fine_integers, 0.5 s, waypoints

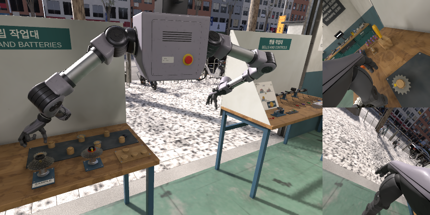R 371 -510 202, 0 0 -100, 100 0 0, 96, tips 15 -12 123, 26 105 124, 5 106 125, -16 106 122, -40 102 103. L 243 644 133, -1 1 -100, 11 -99 -1, 76, tips 15 -2 124, 25 -92 126, 5 -92 126, -11 -40 66, -27 -38 59. Base. Camera -837 320 666, 89 -31 -33, -32 -95 3
37143,-50963,20208,-22212,-22214,-2,9600,1501,-1205,12306,2592,10542,12444,500,10633,12532,-1610,10618,12174,-3972,10202,10319,24332,64398,13328,-31240,-1646,106,7574,1451,-158,12431,2465,-9239,12560,500,-9223,12550,-1129,-3983,6558,-2708,-3776,5918,0,0,0

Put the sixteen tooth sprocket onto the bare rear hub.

37114,-50967,20212,-22215,-22215,0,9600,1499,-1201,12307,2591,10539,12445,500,10631,12533,-1610,10615,12175,-3972,10200,10320,27021,64543,10828,-31098,3775,-69,7576,1462,-131,12429,2473,-9265,12558,500,-9253,12550,-1155,-3980,6568,-2732,-3770,5927,8,-51,1
